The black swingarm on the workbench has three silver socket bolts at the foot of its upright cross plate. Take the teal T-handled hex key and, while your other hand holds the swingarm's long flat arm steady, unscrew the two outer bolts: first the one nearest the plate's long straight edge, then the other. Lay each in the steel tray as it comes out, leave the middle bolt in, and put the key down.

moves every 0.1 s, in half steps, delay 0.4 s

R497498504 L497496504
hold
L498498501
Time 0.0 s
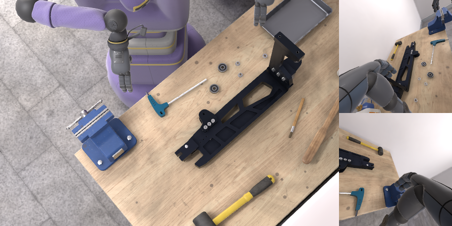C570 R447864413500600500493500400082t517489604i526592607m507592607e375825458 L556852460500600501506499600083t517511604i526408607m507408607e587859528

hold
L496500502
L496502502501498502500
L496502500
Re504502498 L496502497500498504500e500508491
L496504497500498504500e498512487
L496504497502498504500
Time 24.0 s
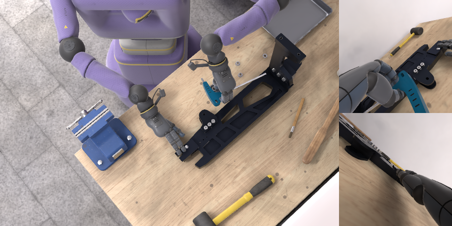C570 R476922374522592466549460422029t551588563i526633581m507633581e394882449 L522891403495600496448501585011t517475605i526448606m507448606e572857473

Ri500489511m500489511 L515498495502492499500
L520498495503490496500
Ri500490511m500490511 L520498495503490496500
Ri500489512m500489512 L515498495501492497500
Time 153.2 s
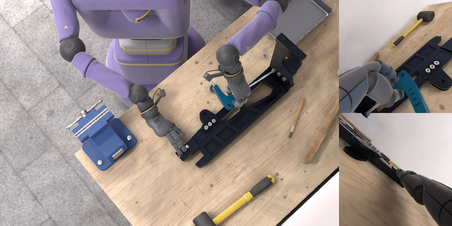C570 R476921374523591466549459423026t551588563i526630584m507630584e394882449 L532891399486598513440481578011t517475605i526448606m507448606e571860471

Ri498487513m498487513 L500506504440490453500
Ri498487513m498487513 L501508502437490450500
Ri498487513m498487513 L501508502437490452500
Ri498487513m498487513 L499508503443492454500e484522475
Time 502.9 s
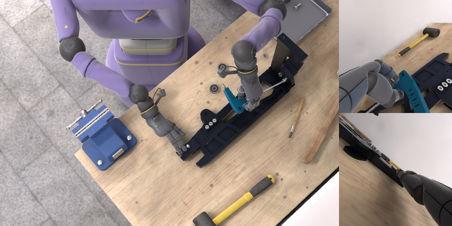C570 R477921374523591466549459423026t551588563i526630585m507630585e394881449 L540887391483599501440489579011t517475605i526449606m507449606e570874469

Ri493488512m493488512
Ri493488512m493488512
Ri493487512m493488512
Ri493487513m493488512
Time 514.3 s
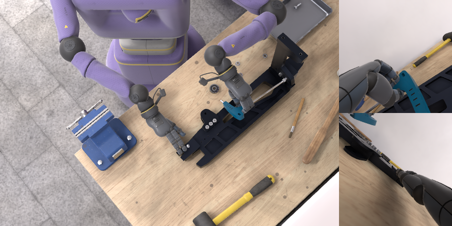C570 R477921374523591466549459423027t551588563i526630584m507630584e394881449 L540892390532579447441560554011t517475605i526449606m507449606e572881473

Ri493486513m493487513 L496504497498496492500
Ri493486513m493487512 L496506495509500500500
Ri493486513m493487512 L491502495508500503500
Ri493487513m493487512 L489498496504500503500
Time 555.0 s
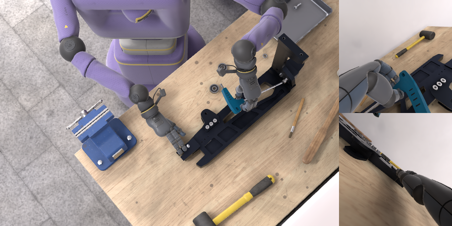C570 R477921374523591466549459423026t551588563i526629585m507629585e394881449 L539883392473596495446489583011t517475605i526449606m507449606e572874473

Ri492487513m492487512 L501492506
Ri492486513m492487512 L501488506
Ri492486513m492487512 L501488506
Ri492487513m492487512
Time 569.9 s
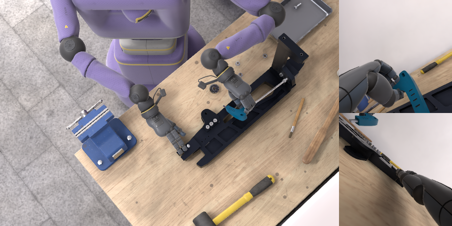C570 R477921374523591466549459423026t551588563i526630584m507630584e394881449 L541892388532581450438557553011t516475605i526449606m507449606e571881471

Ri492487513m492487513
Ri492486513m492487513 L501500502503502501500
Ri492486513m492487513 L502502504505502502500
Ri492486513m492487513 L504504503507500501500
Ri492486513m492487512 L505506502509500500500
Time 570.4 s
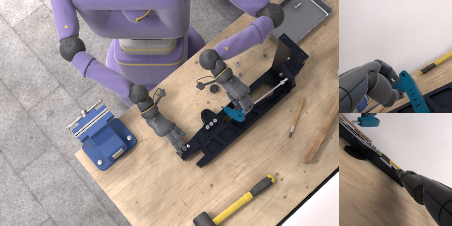C570 R477921374523591466549459423026t551588563i526630584m507630584e394881449 L540891388532581450438557554011t517475605i526449606m507449606e570881471

Ri492486513m492487512 L504510500509498496500
Ri492486513m492487512 L504512500507496492500
Ri492487513m492488512 L503508501506498493500
Ri492487513m492488512 L504504503503498496500
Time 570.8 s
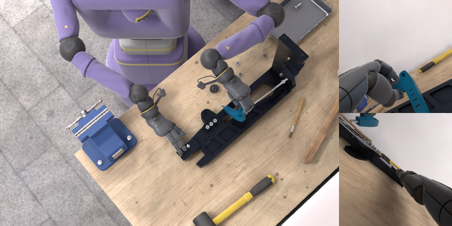C570 R477921374523591466549459423026t551588563i526630585m507630585e394881449 L541893388531583454438554557011t517475605i526449606m507449606e571881471

Ri492487513m492488512
Ri492486513m492487513 L504500503
Ri492486513m492487513
Ri492486513m492487513
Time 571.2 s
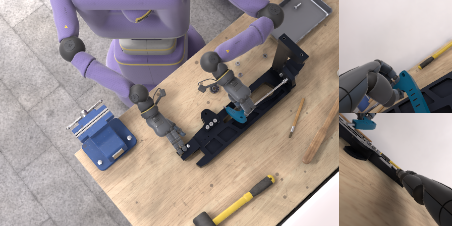C570 R477921374523591466549459423026t551588563i526630585m507630585e394881449 L541895388534584458440554558011t517475605i526449606m507449606e570882470

Ri492486513m492487513
Ri492486513m492487513 L502496504496498495500
Ri492486513m492487513 L503494505488498493500
Ri492486513m492487513 L499490507477498489500
Ri492486513m492487513 L498486510467498487500
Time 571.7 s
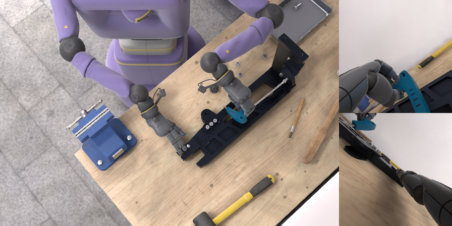C570 R477921374523591466549459423026t551588563i526630584m507630584e394881449 L541895388535584458439554558011t517475605i526449606m507449606e570882470

Ri492486513m492487513 L498484510464498486500
Ri492486513m492487513 L498482510464498486500e502506504
Ri492486513m492487513 L497484508470498488500
Ri492486513m492487513 L498484505478498491500
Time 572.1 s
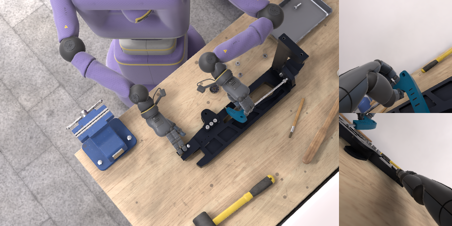C570 R477921374523591466549459423026t551588563i526630584m507630584e394881449 L541894389541572444444569546011t517475605i526448607m507448607e570884471

Ri492486513m492487513 L498484505487498495500
Ri492486513m492487513
Ri492486513m492487513 Lt504466482i500527483m500518490
Ri492486513m492487513
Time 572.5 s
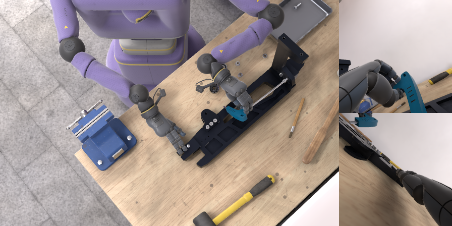C570 R477921374523591466549459423026t551588563i526630585m507630585e394881449 L541893389546560434448578535011t516473605i526447608m507447608e571885472

Ri492486513m492487513
Ri492486513m492487513 L496484502
Ri492486513m492487513 L494484501
Ri492486513m492487513 L490484498
Ri492486513m492487513 L489486496
Ri492486513m492486513 L489486496
Ri492486513m492486513
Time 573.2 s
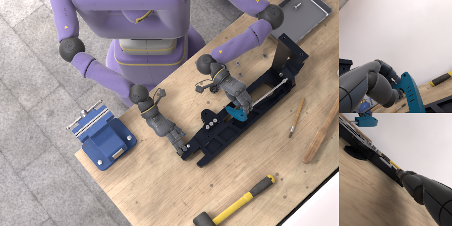C570 R477921374523591466549459423026t551588563i526630585m507630585e394881449 L541892389546559434448579534011t516473604i526447608m507447608e570885472

Ri492486513m492487512
R492528506i492486512m492487512
Ri492486513m492487512 L498500501499500498500
Ri492486513m492487512
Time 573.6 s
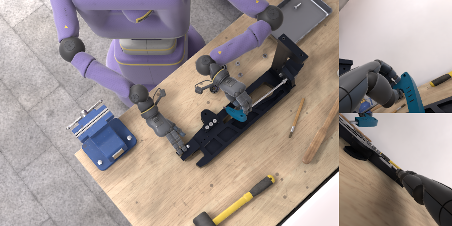C570 R477921374523591466549459423026t551588563i526629585m507629585e394881449 L540891388547558433448579532011t516474605i526448607m507448607e569885471

Ri492486513m492487513
Ri492486513m492486513 L499498503
Ri492486513m492487513 L503498505503500501500
Ri492486513m492487513 L505498506t505465482i500525485
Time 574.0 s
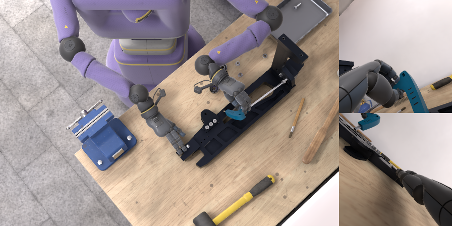C570 R477921374523591466549459423026t551588563i526629585m507629585e394881449 L540891388547557432449580532011t516474605i526448607m507448607e569886471

Ri492486514m492487513 L507498506503500501500
Ri492486514m492487513 L507498506
Ri492486514m492486513 L508498507
Ri492486514m492486513 L508500507
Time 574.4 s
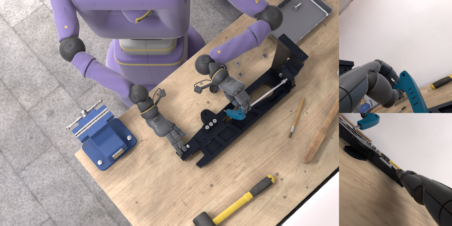C570 R477921374523591466549459423026t551588563i526630584m507630584e394881449 L540891389546558433449579533011t517474605i526448607m507448607e570885471

Ri492486513m492486513
Ri492486513m492486513 L507498506
Ri492486513m492486513
Ri492486513m492487513
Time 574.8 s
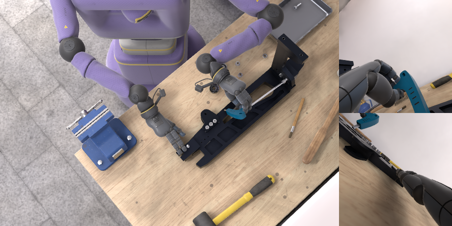C570 R476921374523591466549459423026t551588563i526630584m507630584e394881449 L540891389546558433449579534011t518474605i526448607m507448607e571885472

Ri492486513m492487513 L505498502
Ri492486513m492487513 L502500499503498501500
Ri492486513m492487513 L501502497506498499500
Ri492486513m492487513 L498506496508498498500
Ri492486513m492487513 L495506494507498501500
Ri492486513m492487513 L492502493
Ri492486513m492487513 L491496495
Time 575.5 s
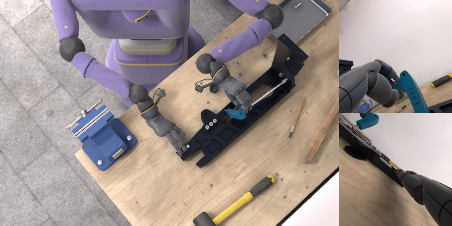C570 R477921374523591466549459423026t551588563i526630585m507630585e394881449 L541891389546560434449578535011t517474605i526448607m507448607e570885472

Ri492486513m492487513 L492492497499500503500
Ri492486513m492487513 L490492498511504510500
Ri492486513m492486513 L484496499530510521500
Ri492486513m492486513 L481496502546518531500e507472501
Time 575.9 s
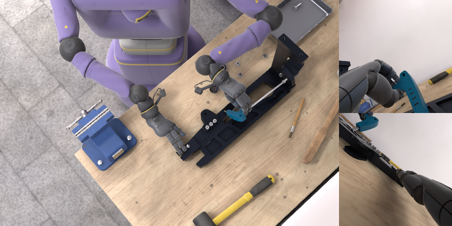C570 R477921374523591466549459423026t551588563i526630585m507630585e394881449 L540893388546562437448577537011t517474605i526448607m507448607e569886470

Ri492486513m492487513 L482496504557522537500e507464501
Ri492486513m492487513 L484494508564524541500
Ri492486513m492487512 L484492508567526543500
Ri492486513m492487512 L485492510567526543500
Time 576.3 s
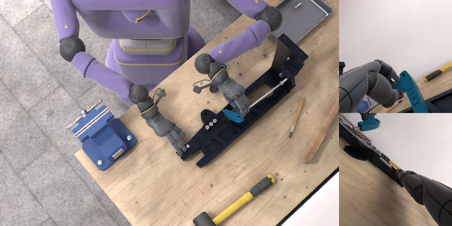C570 R477921374523591466549459423026t551588563i526630585m507630585e394881449 L537892387536575445443565550011t517474605i526448607m507448607e569882470

Ri492486513m492487513 L489492510551520533500
Ri492486513m492487512 L495494509533512522500
Ri492486513m492487512 L498496505516506510500
Ri492486513m492487512
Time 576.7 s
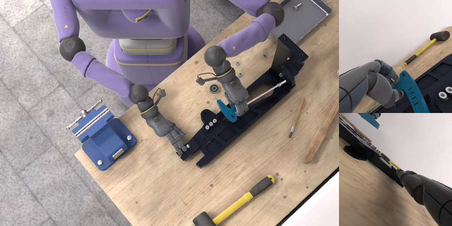C570 R477921374523591466549459423026t551588563i526630585m507630585e394881449 L533892390499599489444508583011t517474605i526448607m507448607e569876468

Ri492486513m492487512
Ri492486513m492487512
Ri492486513m492487512
Ri492486513m492487512 L497498499
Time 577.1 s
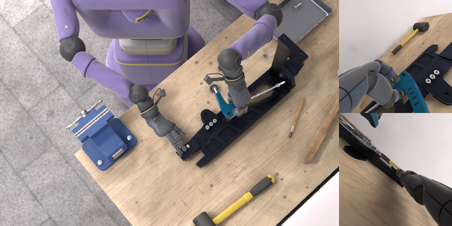C570 R477921374523591466549459423026t551588563i526629585m507629585e394881449 L532891392489599505449490586011t517474605i526448607m507448607e567875466

Ri492486513m492487512 L498500496501498497500
Ri492486513m492487512 L497502495499494494500
Ri492486513m492487513 L496504491500492491500
Ri492486513m492487513 L494506487500490491500
Ri492487513m492487512 L495508485501486488500
Ri492487513m492487512 L496508482500484487500
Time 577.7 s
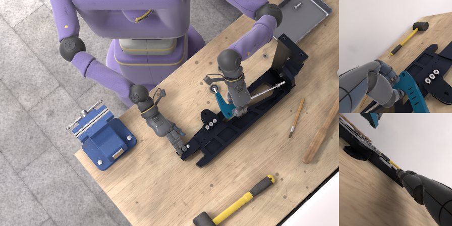C570 R477921374523591466549459423026t551588563i526629585m507629585e394881449 L532892391490599505448490585011t517474605i526448607m507448607e567875465

Ri492487513m492487512 L492510484500484487500
R490524507i492487513m492487512 L489510490498486487500
R490522507i492487513m492487512 L484508499498488487500
R492516506i492487513m492487512 L478504510497490488500
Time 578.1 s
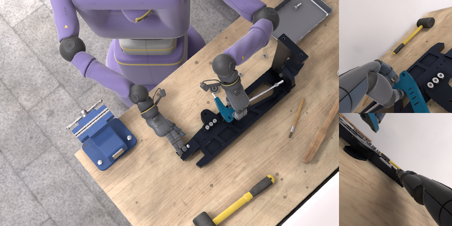C570 R477921374523591466549459423026t551588563i526630585m507630585e394881449 L532894388497600505440495580011t517474605i526448607m507448607e562875461

R492510506i492487513m492487512 L470502521498494490500e491496491
R492504506i492487512m492488512 L464500532497496493500e498486496
R490496507i492488511m492489511 L460496541495498494500e503476501
R486488513507502506500i492489510m492490509 L457492549496500495500e504472503
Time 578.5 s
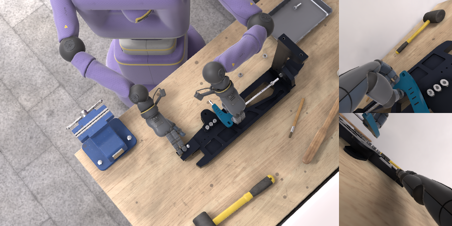C570 R477920374522591466549459423026t551588563i526629585m507629585e394881449 L529896387507600503432502573011t517474605i526448607m507448607e558876457

R483482519i492490509m492491508e483494497 L455494555496500495500e502472499
R477472526i492491507m492492507 L457494558496500497500e500464500
R472466535i492495505m492495504 L460496561497500499500e502452504
R469460546i493501500m493502498 L466494567e503448507
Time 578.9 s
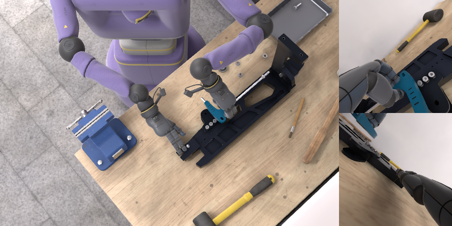C570 R476918374521592468549461422021t551588563i526625590m507625590e393878449 L522897393512599501431508572011t517474605i526448607m507448607e559872458

R466462554i498509492m498509492 L472496571501500502500t505465483i500526484m500517490e504456509
R462466560i499510491m499510491 L485496571504500505500e510466515
R458470566i500507492m500507492 L499496572507500506500e517474523
R455474572i500504495m500504495 L514498571511500510500e531474538
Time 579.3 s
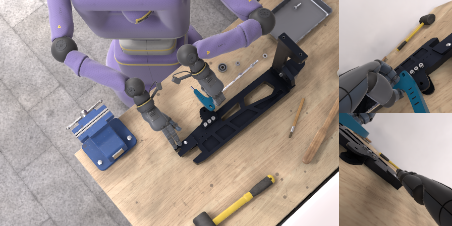C570 R472913380519593469550464421013t551588563i526617598m507617598e383876447 L514896405513599498431511572011t517474605i526448607m507448607e560862459

R452476572i500503497m500503497 L528498569515500513500e543474553
R458478564500500500500i500503497m500503497e468494507 L544496565518500516500t505463482i500524486m500516492e553482570
R465484557i500503497m500503497e458494509 L559498563521500517500e559506583
R475488541 L571500561521500517500e562528592
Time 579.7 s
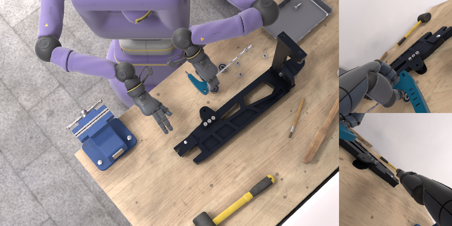C570 R462906395519593470549464421024t551588563i526627588m507627588e370873448 L513896422509600502431505572011t517475605i526449606m507449606e565856465

R483492524 L576502561520500515500
R492494511 L577500559518500514500
L575500560515500513500
L574500558511500510500
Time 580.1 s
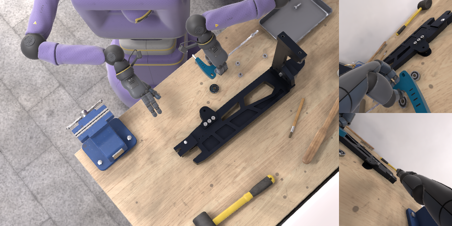C570 R456902406519593469549464421026t551588563i526630585m507630585e360871450 L523896435499599514431489571011t517475605i526449606m507449606e577856483

L574500553506500508500
L572502548502500508500
L570504544499500507500
L569504538497500508500
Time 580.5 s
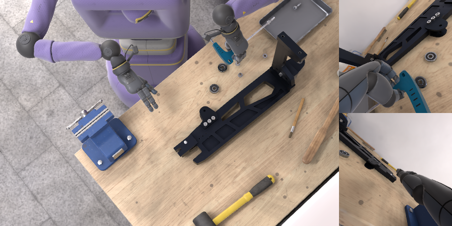C570 R454902408519593470549464421027t551588563i526631584m507631584e359871450 L541897449487595527433472569011t517475605i526449606m507449606e586866505

L566504533495500509500
L558506530494500510500e489518574
L552508526491500509500e486508569
R497498504 L543508521491500509500e487510557
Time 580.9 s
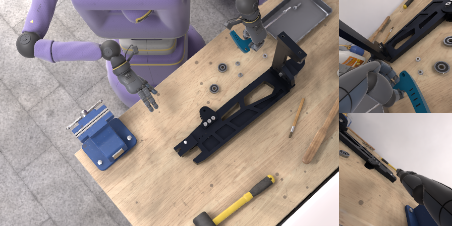C570 R454902408519593470550464421027t551588563i526631584m507631584e359870450 L557898458481594527435467569011t517475605i526449606m507449606e586876525

L533510518493500508500
L521510512494500507500
L513510509495500504500
L505510506497500504500
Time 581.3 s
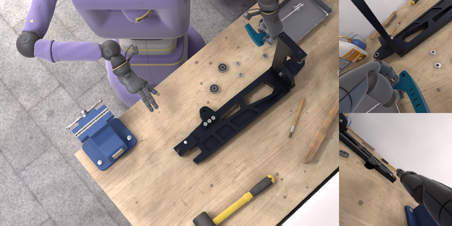C570 R454902408519593470550464421027t551588563i526631584m507631584e359870450 L568900463473594521438467571011t517475605i526449606m507449606e583880539

L502508504
L499506503498500501500
hold
L497500504
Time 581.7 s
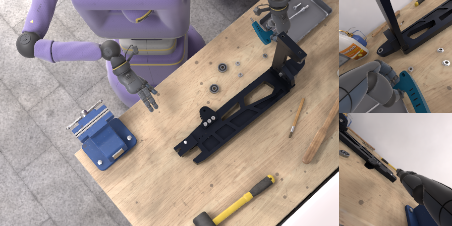C570 R454902408519593470550464421027t551588563i526631584m507631584e359871450 L572903464470594518439466572011t517475605i526449606m507449606e581882544

hold
hold
hold
hold
